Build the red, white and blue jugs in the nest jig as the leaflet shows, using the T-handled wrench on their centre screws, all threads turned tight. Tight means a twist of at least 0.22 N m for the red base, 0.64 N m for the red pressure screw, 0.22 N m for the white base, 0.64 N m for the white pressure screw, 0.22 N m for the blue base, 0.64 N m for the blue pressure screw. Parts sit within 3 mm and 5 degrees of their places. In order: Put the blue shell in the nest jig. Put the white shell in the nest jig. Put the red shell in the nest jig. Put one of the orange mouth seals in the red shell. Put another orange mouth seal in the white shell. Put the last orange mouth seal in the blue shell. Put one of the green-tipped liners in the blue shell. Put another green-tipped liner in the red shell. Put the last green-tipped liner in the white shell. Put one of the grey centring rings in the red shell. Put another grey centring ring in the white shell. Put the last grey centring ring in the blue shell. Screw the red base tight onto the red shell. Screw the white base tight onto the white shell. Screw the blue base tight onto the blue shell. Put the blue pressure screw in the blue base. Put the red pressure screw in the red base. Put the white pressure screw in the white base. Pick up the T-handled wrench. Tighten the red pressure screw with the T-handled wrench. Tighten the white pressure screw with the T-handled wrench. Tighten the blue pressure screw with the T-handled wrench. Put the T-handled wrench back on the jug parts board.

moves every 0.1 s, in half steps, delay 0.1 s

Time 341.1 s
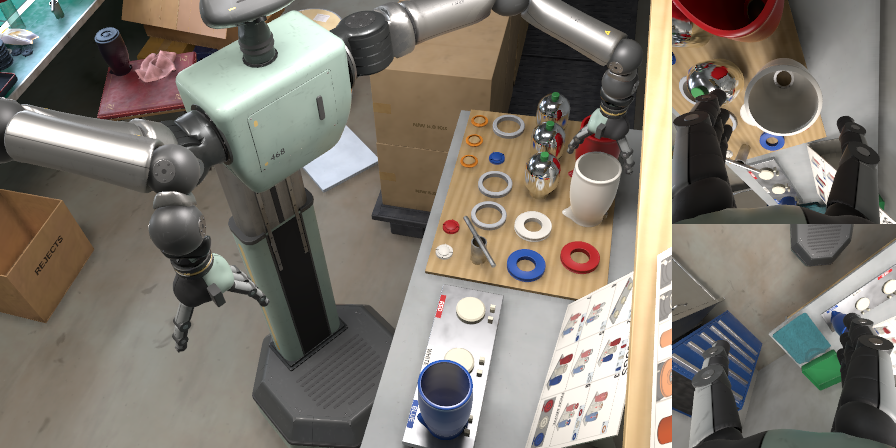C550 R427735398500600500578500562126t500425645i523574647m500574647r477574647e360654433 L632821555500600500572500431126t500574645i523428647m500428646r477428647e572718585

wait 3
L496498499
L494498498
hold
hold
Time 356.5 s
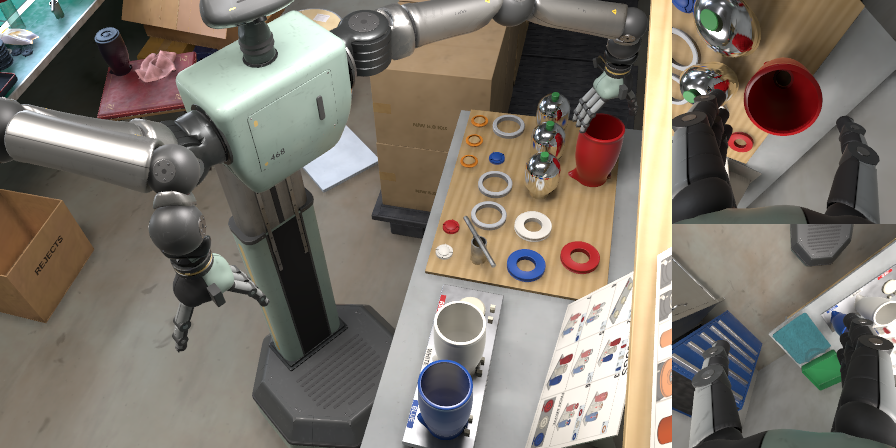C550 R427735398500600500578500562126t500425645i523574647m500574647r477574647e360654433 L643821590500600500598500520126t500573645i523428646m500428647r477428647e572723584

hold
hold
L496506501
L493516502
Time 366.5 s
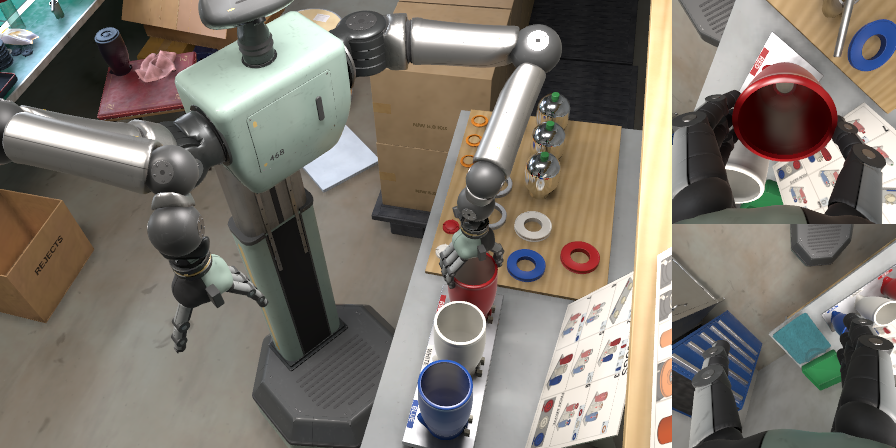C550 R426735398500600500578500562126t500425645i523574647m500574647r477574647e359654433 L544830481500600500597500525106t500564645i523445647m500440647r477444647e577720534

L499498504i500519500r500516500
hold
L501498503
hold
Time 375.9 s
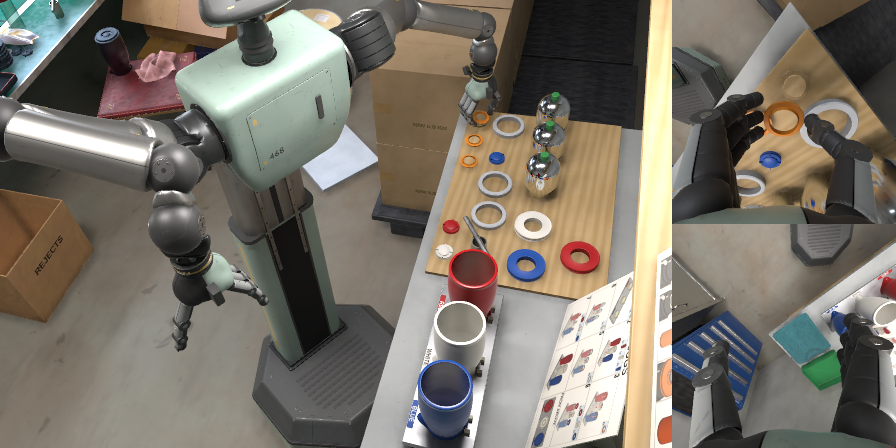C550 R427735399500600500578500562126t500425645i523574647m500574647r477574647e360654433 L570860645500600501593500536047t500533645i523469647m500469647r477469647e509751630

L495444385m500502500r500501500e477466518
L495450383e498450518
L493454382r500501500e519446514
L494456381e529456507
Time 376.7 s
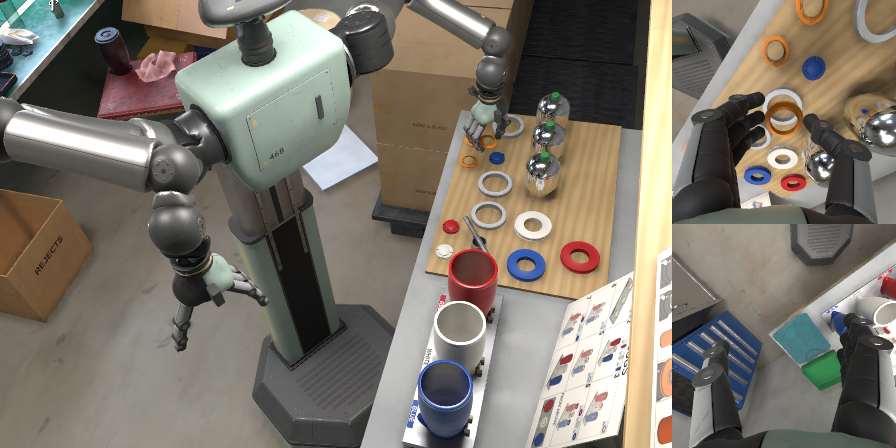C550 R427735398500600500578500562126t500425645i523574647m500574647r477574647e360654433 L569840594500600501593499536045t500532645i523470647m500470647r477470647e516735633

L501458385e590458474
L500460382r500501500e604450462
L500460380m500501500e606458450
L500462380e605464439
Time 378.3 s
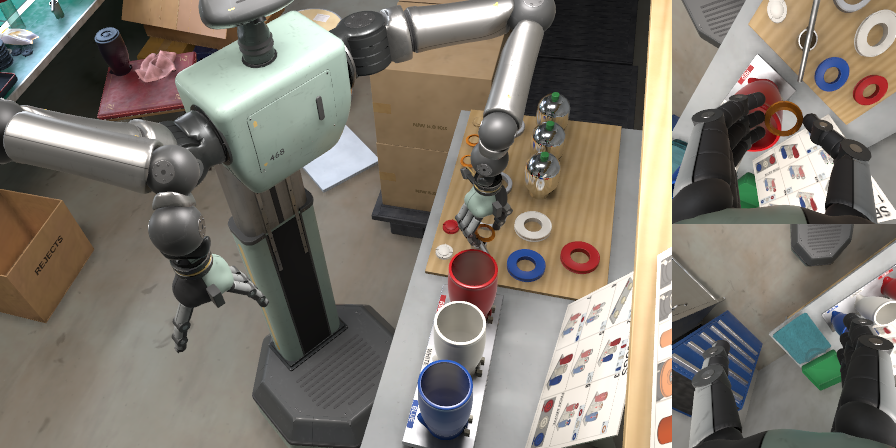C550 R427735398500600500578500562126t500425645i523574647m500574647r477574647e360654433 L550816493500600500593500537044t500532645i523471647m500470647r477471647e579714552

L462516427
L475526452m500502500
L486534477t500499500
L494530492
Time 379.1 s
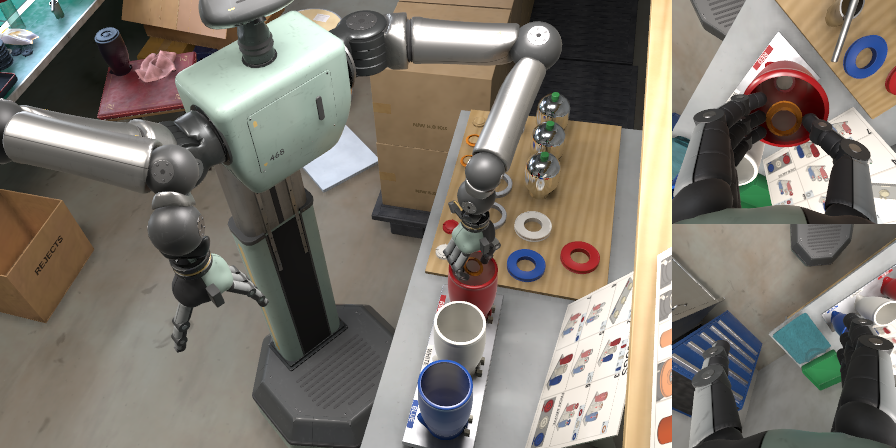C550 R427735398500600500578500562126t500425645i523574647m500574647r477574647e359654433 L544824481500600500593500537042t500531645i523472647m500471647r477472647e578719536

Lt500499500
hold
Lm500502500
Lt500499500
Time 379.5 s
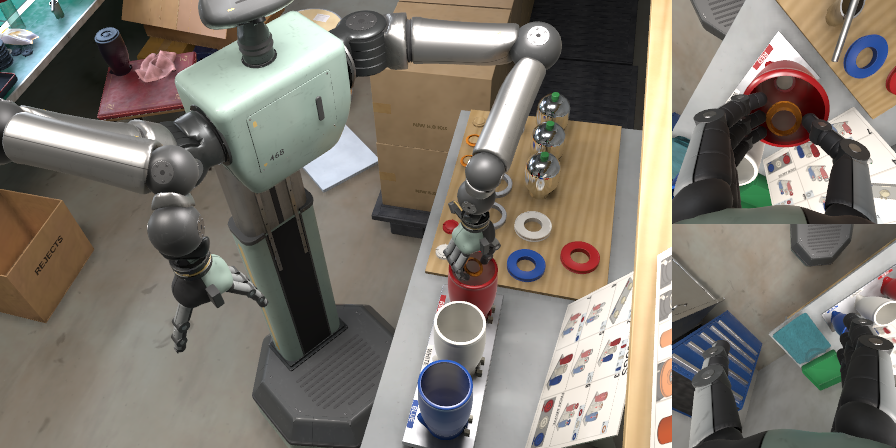C550 R427735398500600500578500562126t500425645i523574647m500574647r477574647e359654433 L544824481500600500593500536041t500530645i523472647m500472647r477472647e578719536

L501498504
Li500501500
Lt500499500r500501500
hold
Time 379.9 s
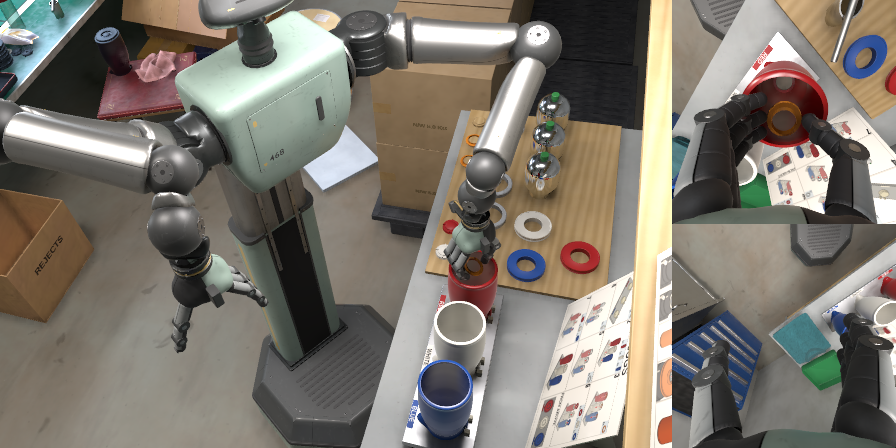C550 R427735398500600500578500562126t500425645i523574647m500574647r477574647e359654433 L544824481500600500593500537040t500530645i523473647m500473647r477473647e578719537

hold
Lt500498500
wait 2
Lt500500499
L497500501t500504500i500496500m500496500r500496500
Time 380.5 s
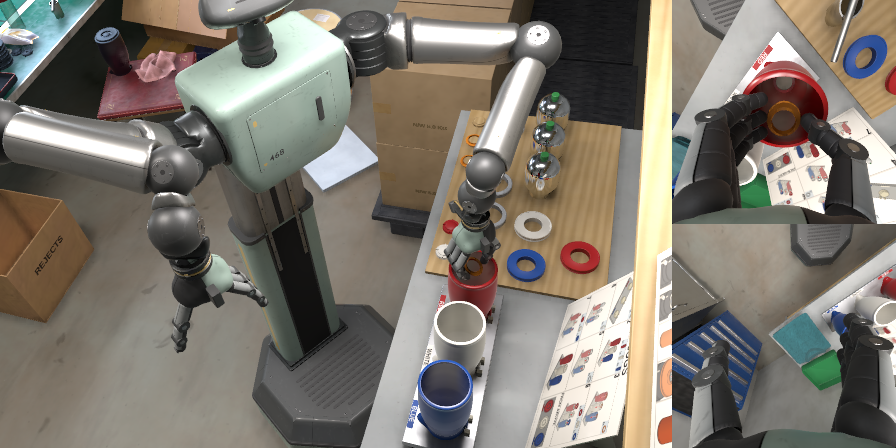C550 R427735398500600500578500562126t500425645i523574647m500574647r477574647e359654433 L544824481500600500593500537039t500529645i523473647m500473647r477473647e578719537

Lt500508500i500491500m500492500r500491500
L499500502t500509500i500490500m500491500r500490500
Li500493500r500493500
hold
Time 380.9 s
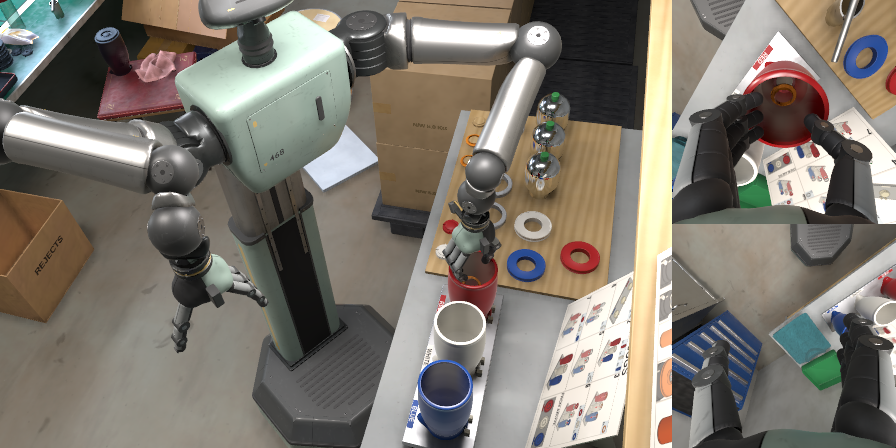C550 R427735398500600500578500562126t500425645i523574647m500574647r477574647e359654433 L544825481500600500593500536052t500536645i523465647m500465647r477465647e578719537

hold
hold
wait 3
L499488504t500503500i500497500m500497500r500497500
L500480506t500505500i500496500m500496500r500496500
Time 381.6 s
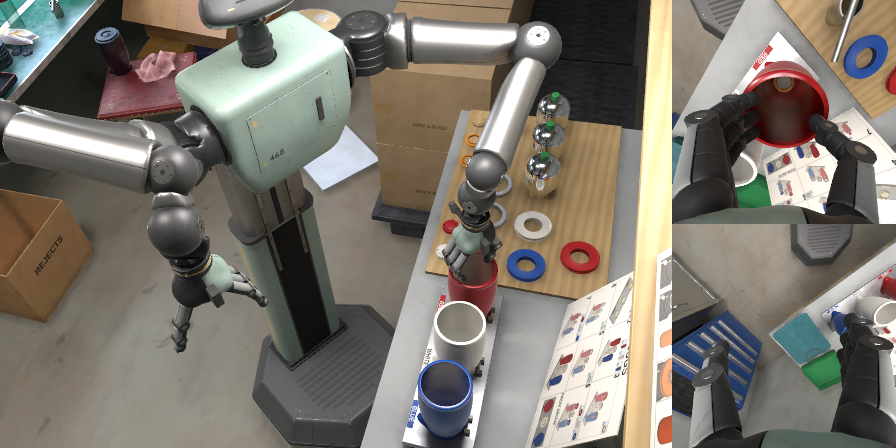C550 R427735398500600500578500562126t500425645i523574647m500574647r477574647e359654433 L544824481500600500593500537058t500539645i523463647m500463647r477463647e578719537

L508478521t500504500e503482522
L520480542
L534482572
L544484594
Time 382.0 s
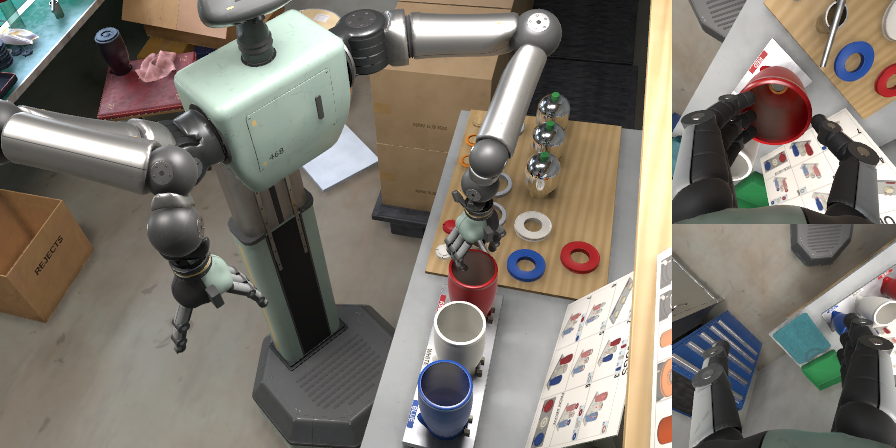C550 R426735398500600500578500563126t500425645i523574647m500574647r477574647e359654433 L548820489500600500593500536064t500542645i523460647m500460647r477460647e579716548

L548488608
L550494614
L546500613500502500500
L542508612
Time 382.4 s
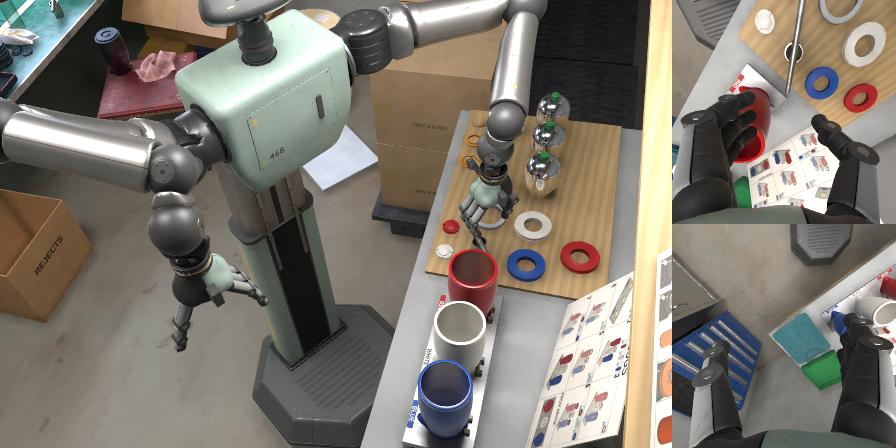C550 R427735399500600500578500562126t500425645i523574647m500574647r477574647e359654433 L559818513500600500593501536065t500542645i523460647m500460647r477460647e575717578

L536520610
L532530611
L524540610501502498500e433520598
L514550607
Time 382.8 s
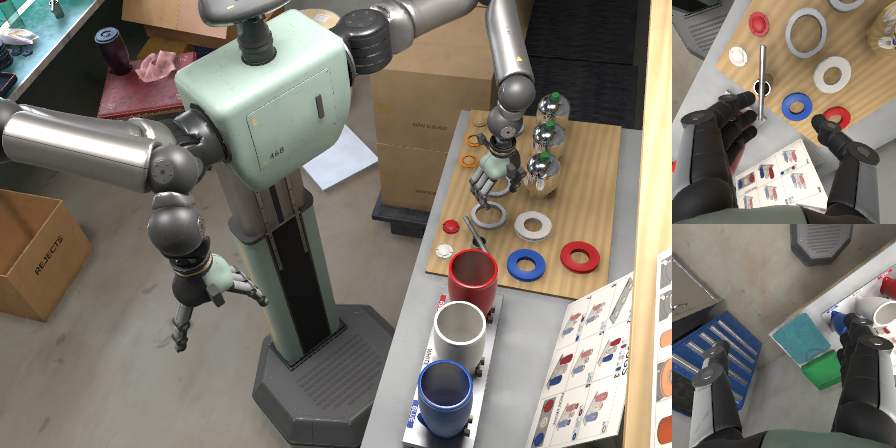C550 R427735398500600500578500562126t500425645i523574647m500574647r477574647e360654433 L566825537500600500594500535065t500542645i523460647m500460647r477460647e562721603

L508556607
L502554606
L497554608500502500500
L495552608
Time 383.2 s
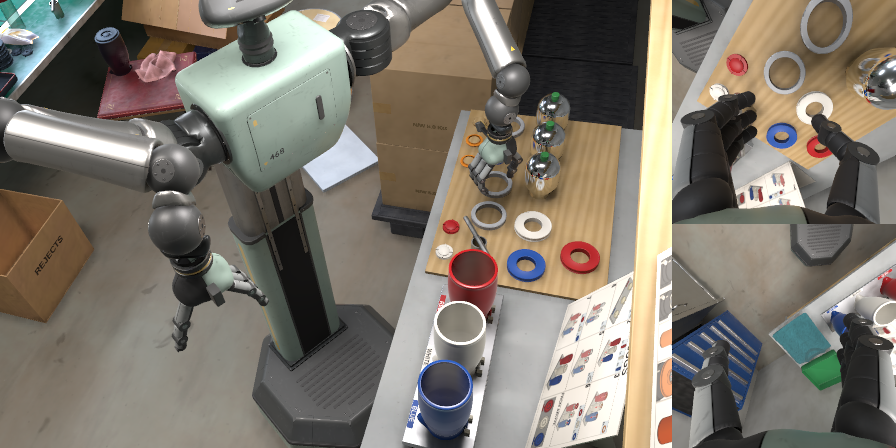C550 R427735398500600500578500562126t500425645i523574647m500574647r477574647e360654433 L568837561499600500594501534065t500542645i523460647m500460647r477460647e548722617

L495550609e457480535
L494546611
L493540613501502498500
L493536613
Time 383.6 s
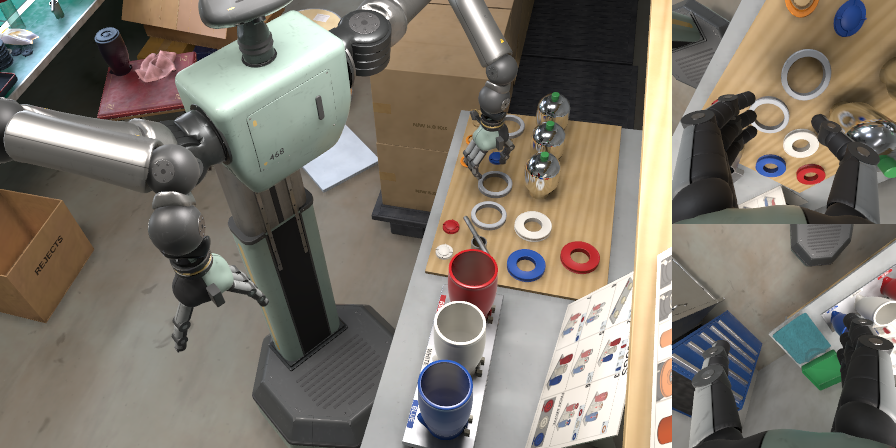C550 R427735398500600500578500562126t500425645i523574647m500574647r477574647e360654433 L567848585500600500594500533065t500542645i523460647m500460647r477460647e540718624

L493534615e466494523
L493534615498500499500e471500518
L491532615498502499500e479502512
L491530613e487506508
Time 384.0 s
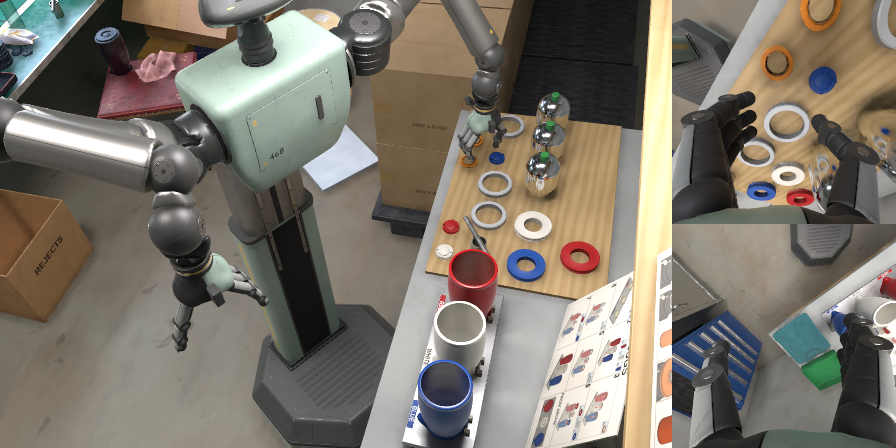C550 R427735398500600500578500562126t500425645i523574647m500574647r477574647e360654433 L566855611499600500595501532065t500542645i523460647m500460647r477460647e534717627

L493520580
L496510547
L496506532
L499506531e532490479
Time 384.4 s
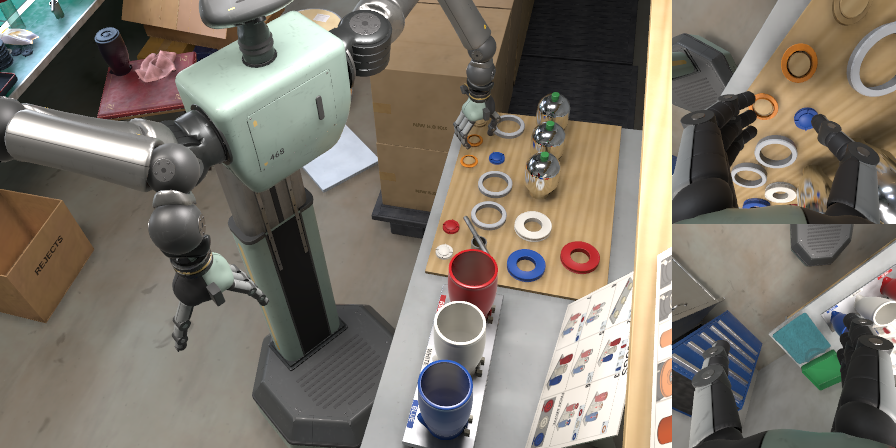C550 R427735399500600500578500562126t500425645i523574647m500574647r477574647e360654433 L565859624500600499595500532065t500542645i523460647m500460647r477460647e533718628

L500506534503500499500e571476455
L495510536e586484441
L493516542e579506437
L493514542e558520449
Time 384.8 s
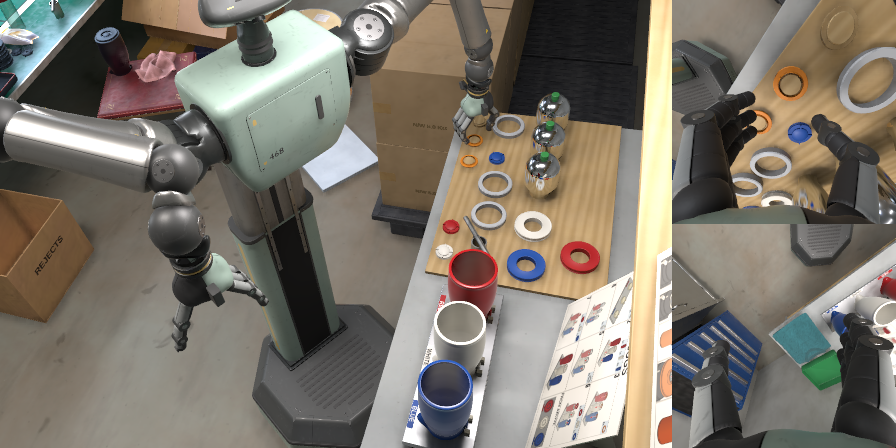C550 R427735398500600500578500562126t500425645i523574647m500574647r477574647e360654433 L565861632500600501595500532065t500542645i523460647m500460647r477460647e549716617

L493512529498500499500
L495506517
L496502507500500500500
hold
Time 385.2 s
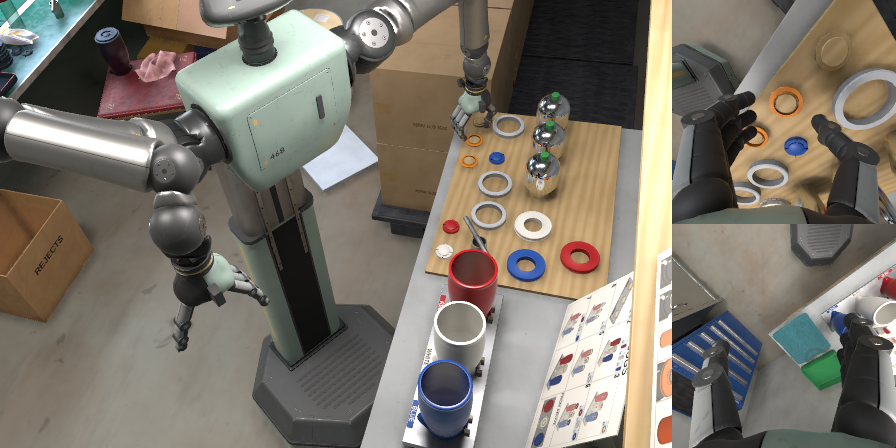C550 R427735399500600500578500562126t500425645i523574647m500574647r477574647e360654433 L565863636500600500595500532065t500542645i523460647m500460647r477460647e555719612

L498498499
hold
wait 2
L496498499
hold
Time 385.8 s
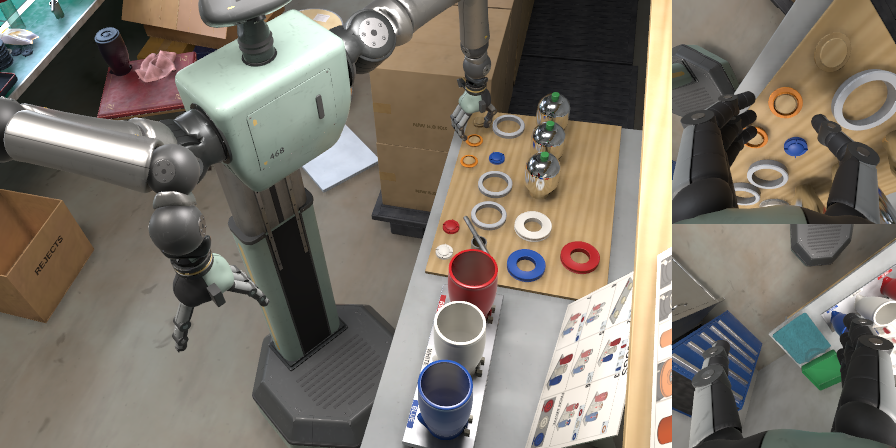C550 R427735398500600500578500562126t500425645i523574647m500574647r477574647e360654433 L565863636500600500595500532065t500542645i523460647m500460647r477460647e555719612

L496498499
hold
hold
L499512504
L501528504
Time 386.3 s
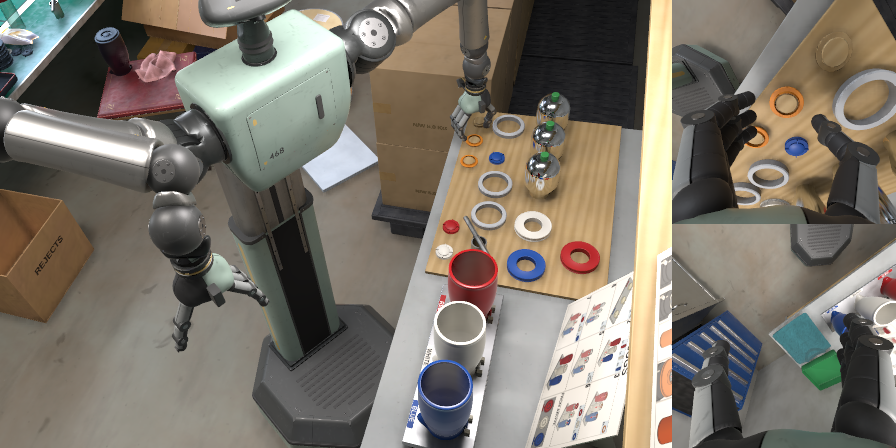C550 R427735398500600500578500562126t500425645i523574647m500574647r477574647e360654433 L565864636500600500595500532065t500542645i523460647m500460647r477460647e556721610

L499538504
L499540502
L497532501
L496518501e500522494
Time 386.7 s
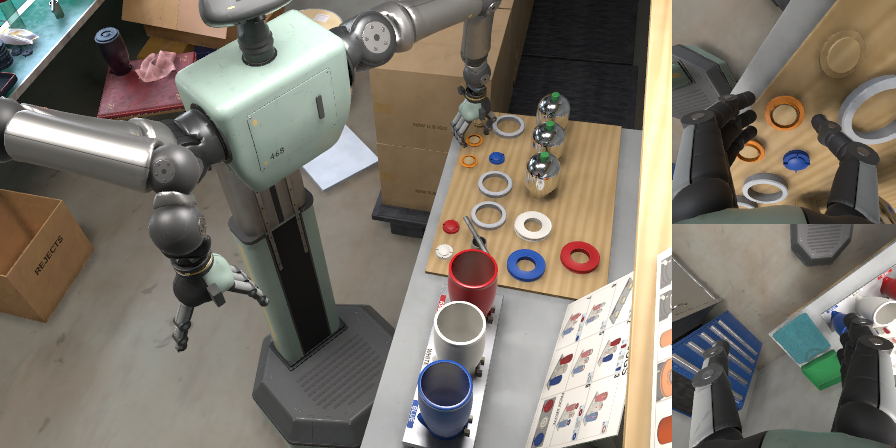C550 R427735398500600500578500562126t500425645i523574647m500574647r477574647e360654433 L565873636500600500595500531065t500542645i523460647m500460647r477460647e560732603

L496506501e497506501
hold
hold
hold
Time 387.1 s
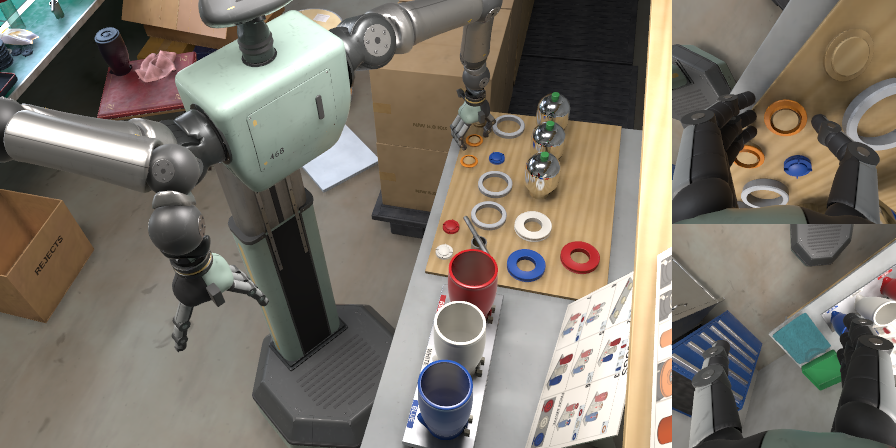C550 R427735399500600500578500562126t500425645i523574647m500574647r477574647e360654433 L565874636500600500595500532065t500542645i523460647m500460647r477460647e560733603

hold
hold
hold
hold
L497500501t500496500i500503500m500503500r500504500
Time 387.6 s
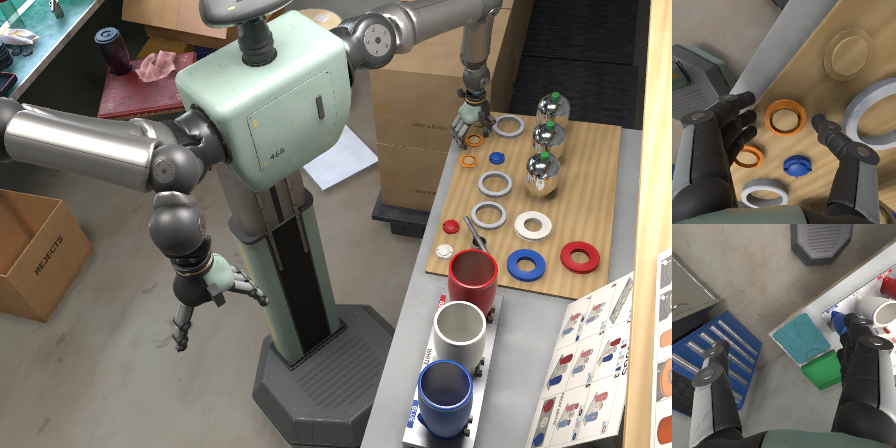C550 R427735398500600500578500562126t500425645i523574647m500574647r477574647e360654433 L565874636500600500595500532065t500542645i523460647m500460647r477460647e560733603

L499502502t500495500i500505500m500505500r500505500
Lt500495500r500505500
L498500499t500495500i500505500m500505500r500505500
Lt500495500i500505500m500505500r500505500
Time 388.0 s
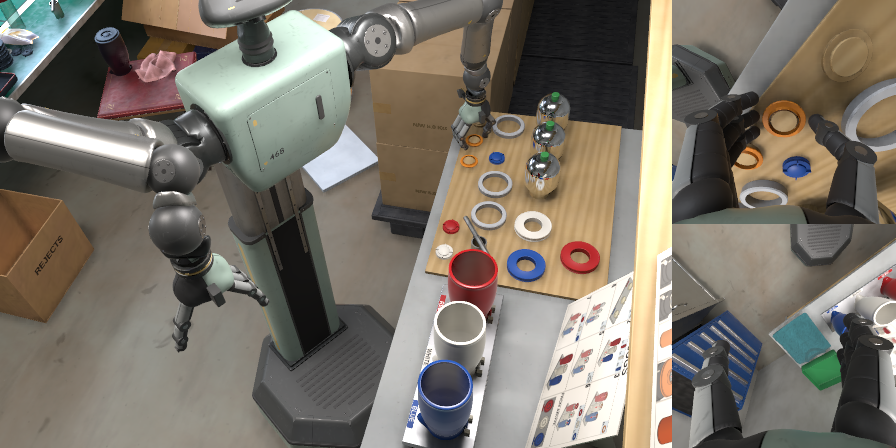C550 R427735398500600500578500562126t500425645i523574647m500574647r477574647e360654433 L565874637500600500595500532055t500538645i523464647m500464647r477465647e560734603

Lt500498500i500501500m500502500r500501500
Lt500498500i500501500m500502500r500501500
Lt500498500i500502500r500502500
Lr500501500
hold
L497496501t500498500m500503500r500501500
L496486501
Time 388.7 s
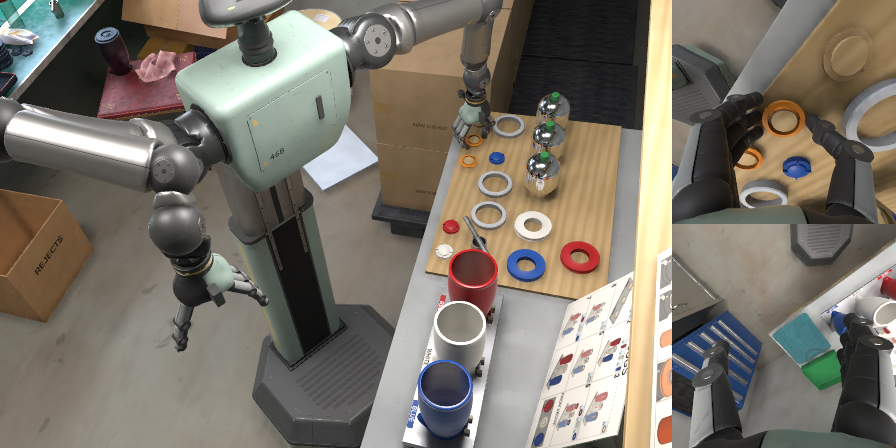C550 R427735398500600500578500562126t500425645i523574647m500574647r477574647e360654433 L565874637500600500595500531050t500535645i523468647m500467647r477468647e560734603

L497472497
L499458483i500501500m500503499r500501500
Re500500500 L499450462t500498500e484428531
L503446430r500501500
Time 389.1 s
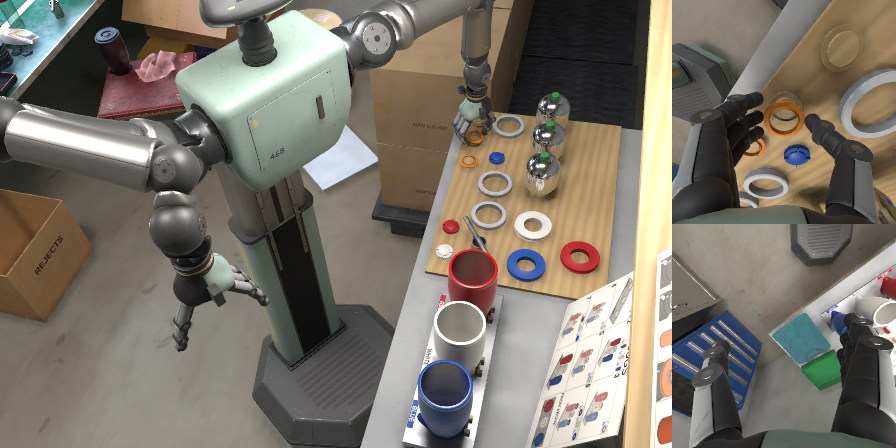C550 R427735399500600500578500562126t500425645i523574647m500574647r477574647e360654433 L565867633500600500595500532047t500534645i523469647m500469647r477469647e558723608

L506440403
L510442383i500501500r500501500
L506450382
L507454380m500501500
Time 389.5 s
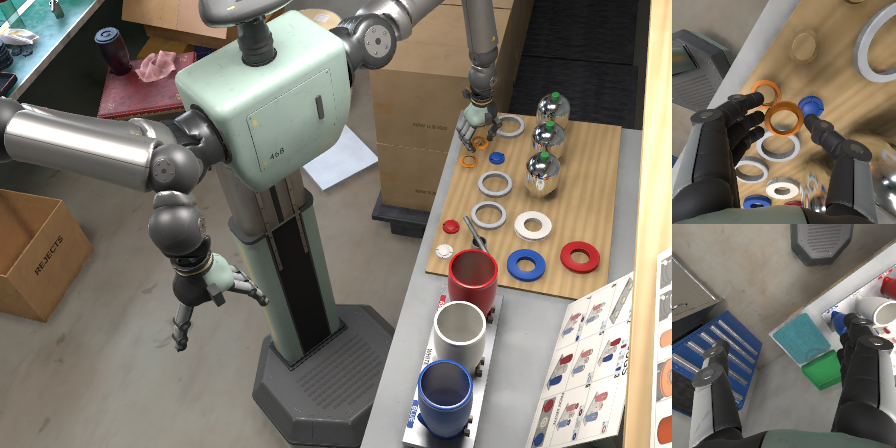C550 R427735398500600500578500562126t500425645i523574647m500574647r477574647e360654433 L567855610500600500595500532045t500533645i523469647m500470646r477469647e553708612

L504456384
L504456384m500499500r500499500
L502456381m500501500r500501500
L502456383i500499500m500499500r500499500
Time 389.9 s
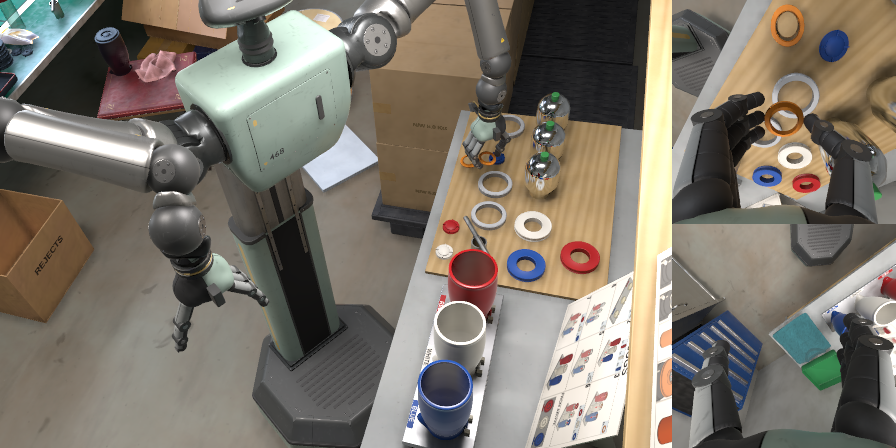C550 R427735398500600500578500562126t500425645i523574647m500574647r477574647e360654433 L568846584500600500595500532046t500533645i523469647m500469647r477469647e553705612

L500456380i500501500m500501500r500501500
L500456382
L498456382
L495454385
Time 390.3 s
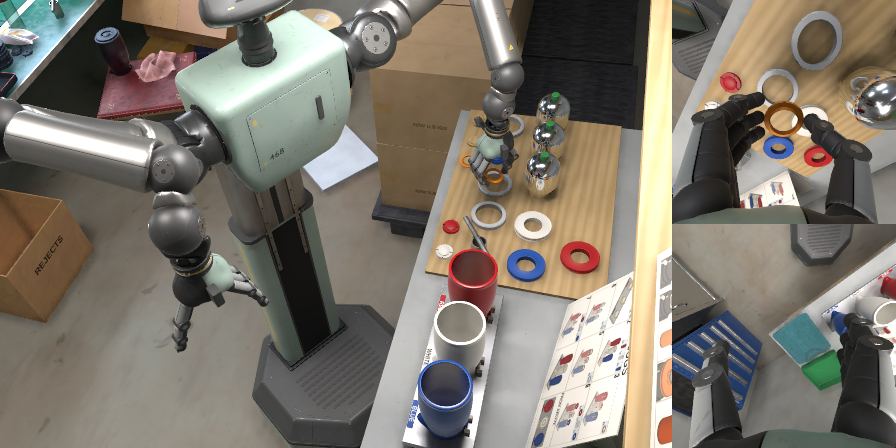C550 R427735398500600500578500562126t500425645i523574647m500574647r477574647e360654433 L568836558500600500595500532046t500533645i523470647m500469647r477470647e557710609

L493450384i500499500m500499500r500499500
L488448385t500499500i500500499m500501500r500501500
L481448387
L473450388i500499500m500499500r500499500
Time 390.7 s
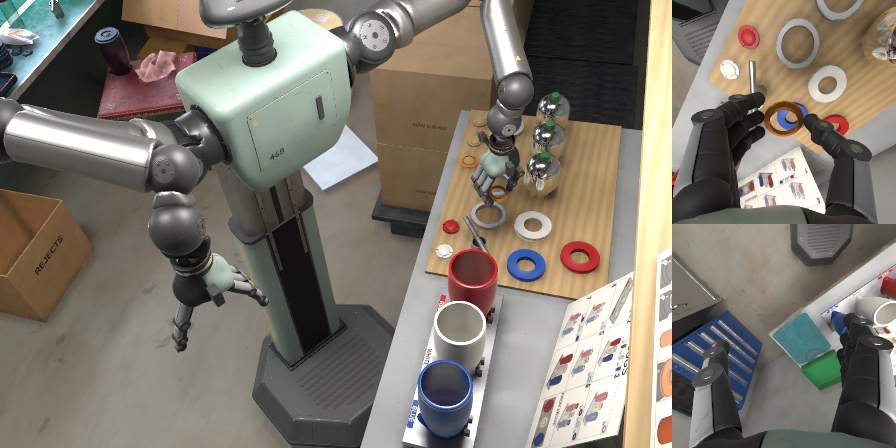C550 R427735398500600500578500562126t500425645i523574647m500574647r477574647e360654433 L566825533500600500595500532045t500533645i523470646m500469647r477470647e564722599

L466452390i500500501m500502500r500500499e546554408
L463462398i500499500m500499500r500498500e545536399
L461472406i500501500m500502500r500501500e542512396
L456480406e538496382
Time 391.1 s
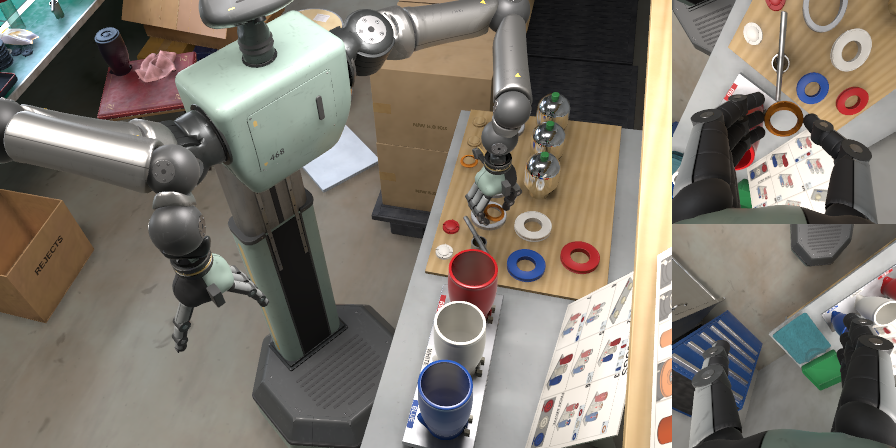C550 R427735398500600500578500562126t500425645i523574647m500574647r477574647e360654433 L558817510500600500595500532046t500532645i523470647m500469647r477470646e574730578

L454486395r500501500e532490365
L452494388e523476354
L449498383e511462346
L454502382500502500500e497452350
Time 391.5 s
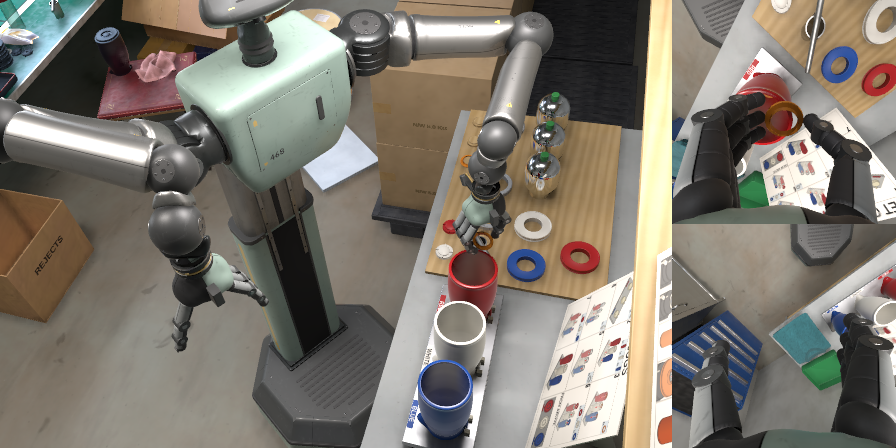C550 R427735398500600500578500562126t500425645i523574647m500574647r477574647e360654433 L548816486500600500595500532044t500532645i523470647m500470647r477471646e578725548

L453506384e483444350
L456510389e468452362
L457512392
L461512404i500499500m500499500r500498500
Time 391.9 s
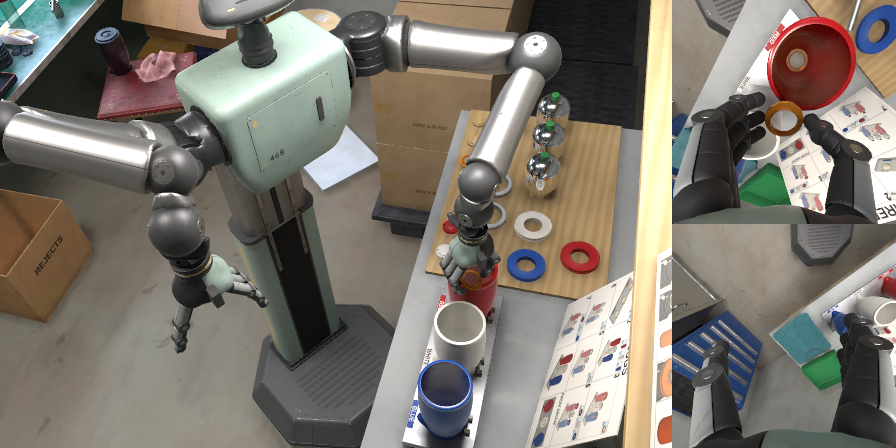C550 R426735398500600500578500562126t500425645i523574647m500574647r477574647e359654433 L538818460500600501595500532044t500532645i523470647m500470647r477471646e572716518

L469512419i500501500m500501500r500500501
L476514438
L484516459r500501500
L490516478t500499500
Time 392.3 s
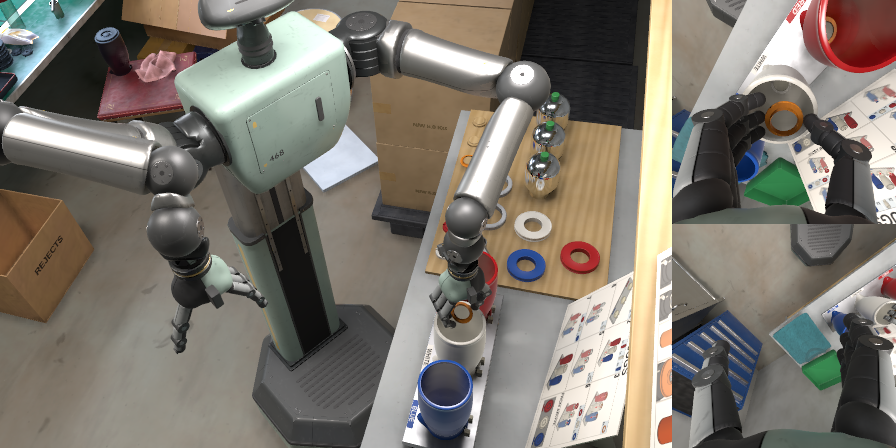C550 R426735398500600500578500562126t500425645i523574647m500574647r477574647e359654433 L532821446500600501595500532044t500532645i523471647m500470647r477470647e565720504

L495518494
L499514502
hold
Lt500499500
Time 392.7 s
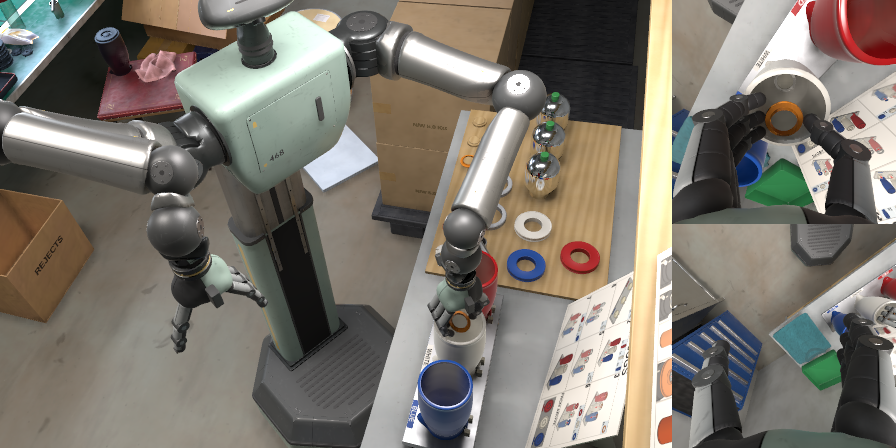C550 R426735398500600500578500562126t500425645i523574647m500574647r477574647e359654433 L532824444500600500595500532044t500532645i523471647m500470647r477471647e564722503

Lm500501500
hold
hold
L501498504r500501500
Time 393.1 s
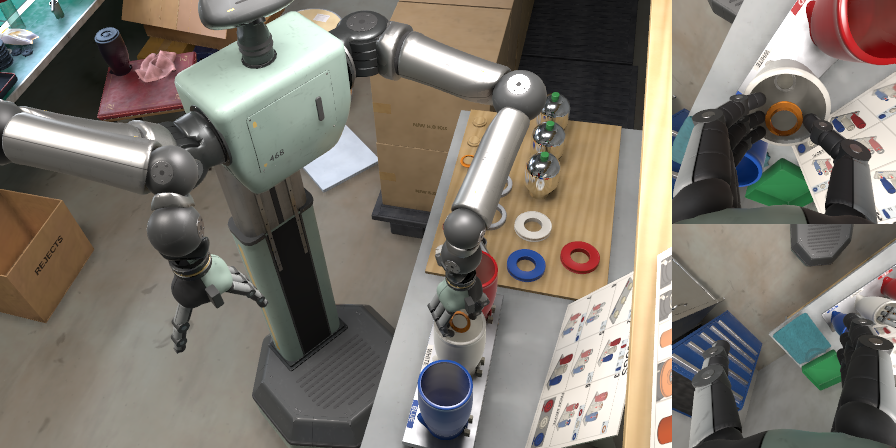C550 R426735398500600500578500562126t500425645i523574647m500574647r477574647e359654433 L532824444500600500595500531043t500532645i523471647m500471647r477471647e564722503

L503498505
L503498505
Lt500499500m500501500
hold
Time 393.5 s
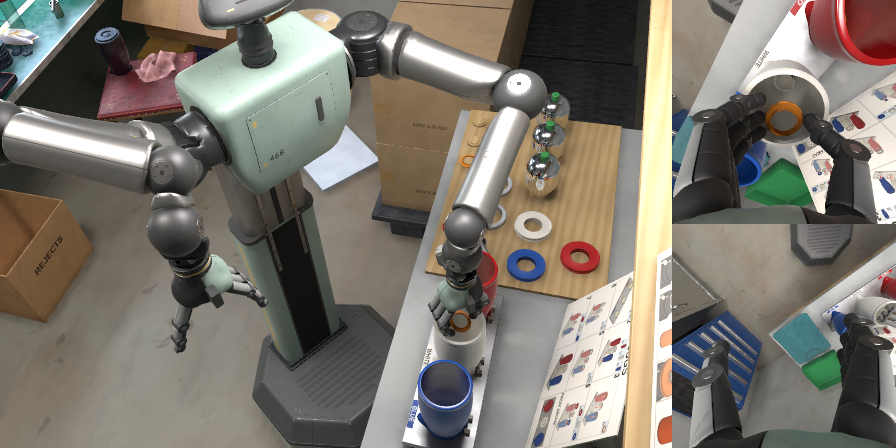C550 R426735398500600500578500562126t500425645i523574647m500574647r477574647e359654433 L532824445500600500595500531043t500532645i523471647m500471647r477472647e564721503

hold
Lt500501500i500498500m500498500r500497500
Lt500499500i500501500m500502500r500501500
Lt500501500i500498500m500498500r500498500
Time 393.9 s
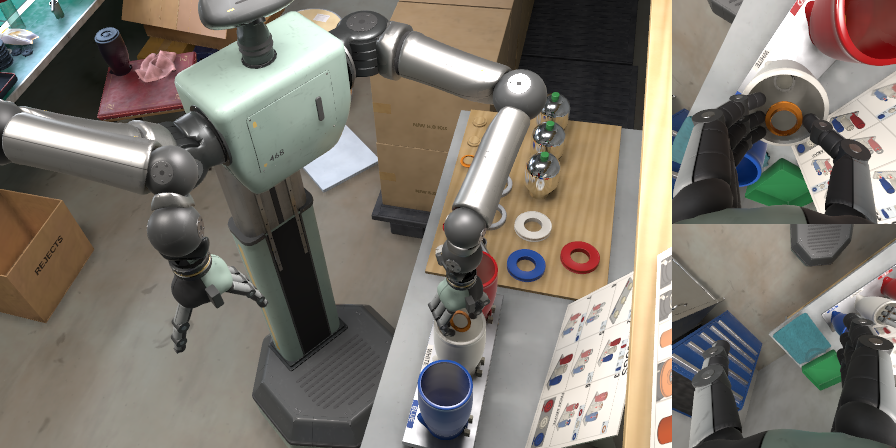C550 R426735398500600500578500562126t500425645i523574647m500574647r477574647e359654433 L532824445500600500595500531044t500532645i523471647m500470647r477471647e564721503

Lt500499500i500501500m500502500r500501500
hold
hold
L501500504m500501500
